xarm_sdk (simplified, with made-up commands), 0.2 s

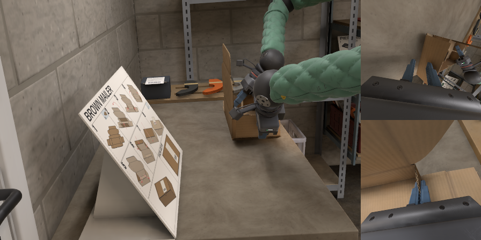R 676 -224 29, 67 0 -74, 0 -100 0, 2. L 644 156 70, -1 -68 -73, 0 -73 68, 29. Base. Camera 837 1195 463, 3 -95 -32, -100 -1 -6
right.set_servo_cartesian([676.1, -223.6, 28.7, 179.7, -42.1, 0.1])
right.set_gripper_position(18)
left.set_servo_cartesian([644.3, 156.3, 69.6, 137.2, 0.2, -0.5])
left.set_gripper_position(222)
base.move(0.0, 0.0, 0.0)

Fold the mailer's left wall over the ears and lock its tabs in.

right.set_servo_cartesian([676.3, -222.4, 18.8, 179.8, -41.0, 0.4])
right.set_gripper_position(0)
left.set_servo_cartesian([644.3, 130.8, 80.6, 132.4, -0.1, -0.5])
left.set_gripper_position(276)
base.move(0.1, -0.1, 0.0)
